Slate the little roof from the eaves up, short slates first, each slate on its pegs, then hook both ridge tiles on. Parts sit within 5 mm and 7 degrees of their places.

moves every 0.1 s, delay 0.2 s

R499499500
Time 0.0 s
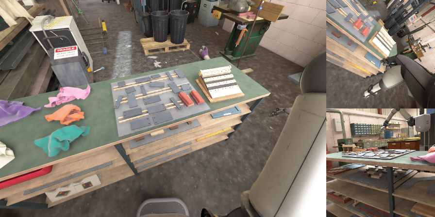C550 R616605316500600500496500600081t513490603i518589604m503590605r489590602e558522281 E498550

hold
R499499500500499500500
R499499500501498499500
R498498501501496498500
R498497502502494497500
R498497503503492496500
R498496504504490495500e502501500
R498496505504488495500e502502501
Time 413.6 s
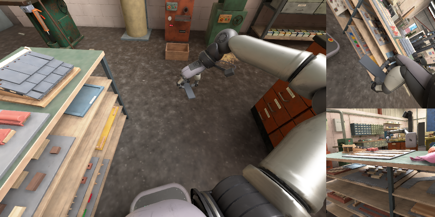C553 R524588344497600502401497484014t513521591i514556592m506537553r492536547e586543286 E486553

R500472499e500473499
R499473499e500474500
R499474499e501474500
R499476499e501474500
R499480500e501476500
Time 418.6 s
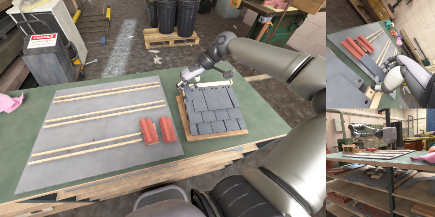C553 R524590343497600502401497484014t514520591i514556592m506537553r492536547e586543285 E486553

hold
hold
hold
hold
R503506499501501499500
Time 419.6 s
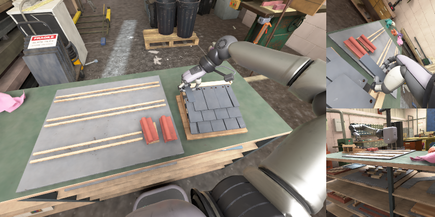C553 R527594344498600503401498485014t514520591i514556592m506537553r492536547e588545285 E486553

R502517502
R500513502
R499507501
hold
hold
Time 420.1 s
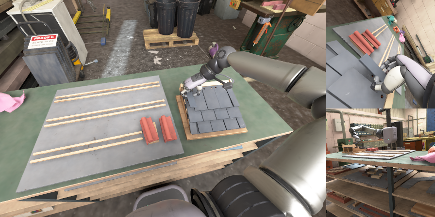C553 R529602344500600504401500487014t514520591i514556592m506537553r492536547e589548285 E486553

hold
hold
hold
R498499499
R498499498
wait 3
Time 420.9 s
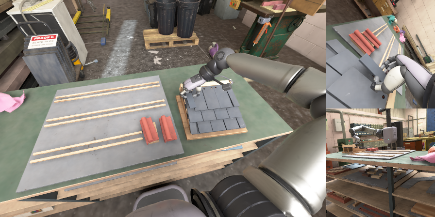C553 R529603344500600504401500486014t514520591i514556592m506537553r492536547e589548286 E486553

R500503501
R500507502501500501500t500511495
R500510503
R500509502
R500507501
R499504501
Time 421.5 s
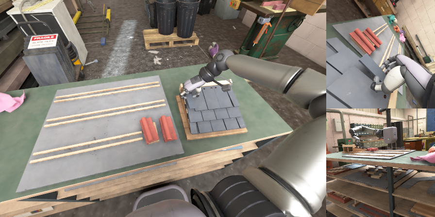C553 R529605345499600505401500487014t514520591i514556592m506537553r492536547e589549286 E486553

R499502500
R499500500
hold
hold
R499500498
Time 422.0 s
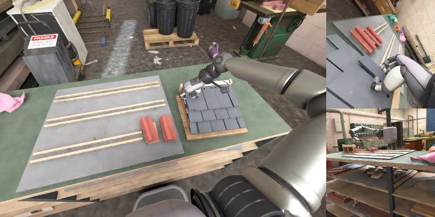C553 R529607345499600505401499487014t513521591i514556592m506537553r492536547e589549287 E486553

R499500497
R500500496
R500500496
hold
hold
hold
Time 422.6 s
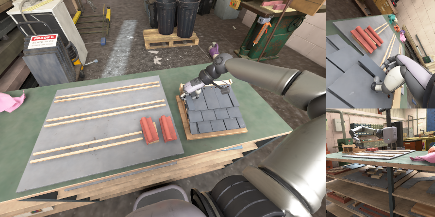C553 R529607345499600505401499487014t513521591i514556592m506537553r492536547e589549286 E486553

R499500499
hold
hold
R499499500
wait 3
R499500500t500506498i501493497
Rt499500500i500499500
Rt500498500i500501500
Rt500497500i500503500
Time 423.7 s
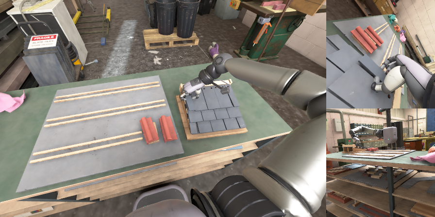C553 R529607345499600505401499487014t513521591i514556592m506537553r492536547e589549286 E486553

Rt499495501i499504500
Rt499492501i499509499m500499502r500499502
Rt498491500i499507499m500500505r500499504
Rt498491500m500500505r500498505
Rt499493499m500500505r500499505
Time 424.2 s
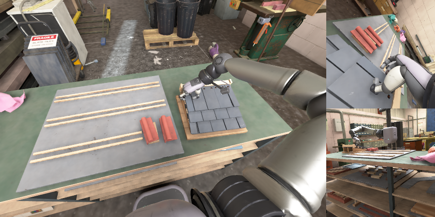C553 R529607345499600505401499487022t513516591i513563592m506537554r492535548e589549287 E486553

Rt501495499m500500505r500499504
Rr500500503
R500500500t502498499m500500503r500500502
hold
Rt502499499
